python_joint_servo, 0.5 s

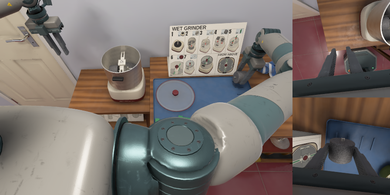R joints 68 61 -82 50 -91 75 -102, 608 -699 72, 0 0 -100, -100 0 0, 69. L joints 92 43 -87 99 -88 94 -124, 624 247 285, 0 0 -100, 0 -100 0, 30. Torso joints 793. Base. Camera 26 -210 767, 55 6 -83, 1 -100 -6
right.servo_j([1.189, 1.062, -1.427, 0.866, -1.589, 1.302, -1.779])
right.gripper.move(0.069)
left.servo_j([1.603, 0.759, -1.514, 1.734, -1.535, 1.641, -2.160])
left.gripper.move(0.030)
torso.move(0.793)
base.move(0.000, 0.000, 0.000)

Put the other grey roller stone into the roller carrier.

right.servo_j([1.317, 1.093, -1.481, 1.349, -1.655, 1.408, -1.316])
right.gripper.move(0.059)
left.servo_j([1.602, 0.759, -1.515, 1.735, -1.536, 1.639, -2.160])
